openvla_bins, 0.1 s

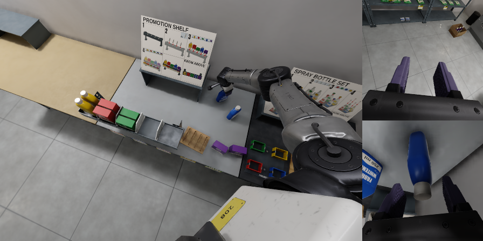R 300 -209 988, 29 24 93, -37 -87 34, 66. L -560 717 277, -71 66 24, -64 -75 15, 44. Base. Head -40 69. Camera 1800, 0 -36 -93

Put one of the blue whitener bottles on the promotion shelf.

128 130 135 128 128 128 178 128 128 128 128 128 128 120 128 128 128 128 128
